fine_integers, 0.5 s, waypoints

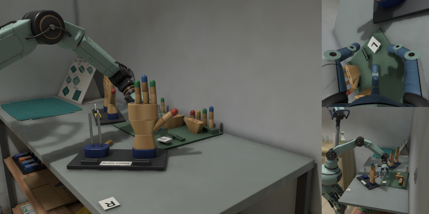R 624 -51 64, 13 -69 -71, -14 70 -70, 68, tips 0 -48 147, 34 19 147, -34 19 147. Base. Camera 24 -882 372, 59 78 -22, 79 -61 -3
62403,-5140,6353,-2789,28317,-11609,6824,0,-4834,14667,3381,1942,14696,-3389,1937,14698,0,0,0

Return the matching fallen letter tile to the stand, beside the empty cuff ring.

62484,-5843,5728,-2579,26588,-14674,4717,0,-3530,14675,2998,1787,14695,-3010,1784,14697,20,0,0
